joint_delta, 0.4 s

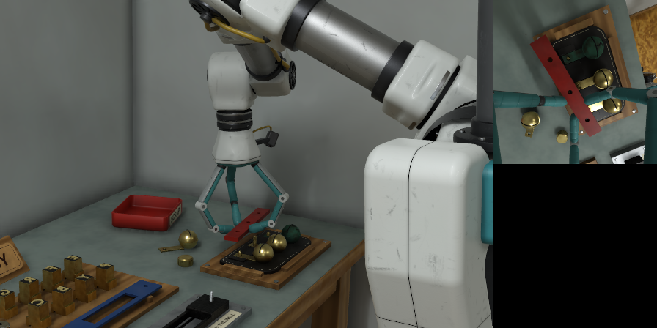R joints 125 -19 126 105 61 61 -25, 553 -378 27, -7 -2 -100, -72 69 4, 29, tips 0 -20 166, 20 12 167, -17 9 166. Torso joints 291. Base. Camera -209 690 534, 56 -79 -27, -81 -58 3

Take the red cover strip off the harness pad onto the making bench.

R447562510325397534292485t500503498i494496497m503499498 B500500500
